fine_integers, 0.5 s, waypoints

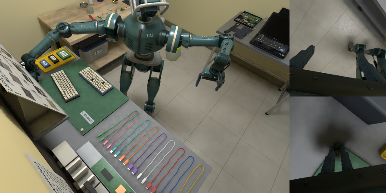R 421 -697 828, 5 -16 -98, -94 -33 0, 15. L 322 472 1069, 0 0 -100, 0 -100 0, 110. Base. Camera 1074 210 1825, -60 -8 -80, -24 97 8
42109,-69654,82844,24694,-17575,2140,1498,32173,47175,106864,31415,-2,-2,11000,0,0,0

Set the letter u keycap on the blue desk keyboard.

41576,-68099,84821,25001,-17165,2156,1077,32179,47169,106863,31416,-2,-3,11000,2,1,0
